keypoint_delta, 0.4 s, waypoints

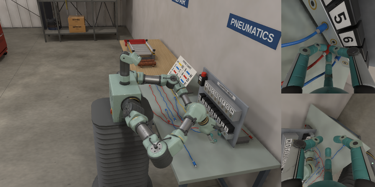R 430 784 860, 60 79 13, -77 62 -16, 32, tips 0 -24 147, 21 12 146, -21 12 147. L 581 1022 1246, 78 59 20, 58 -80 14, 10, tips 0 11 142, 13 -5 144, -13 -5 144. Base. Camera 1112, 2 52 85, 100 -4 0

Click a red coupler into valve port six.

R499500500498502500505497500t500499500i500500500m500500500 L512500502494507500505492503t500499499i482502491m516502492 B500499500
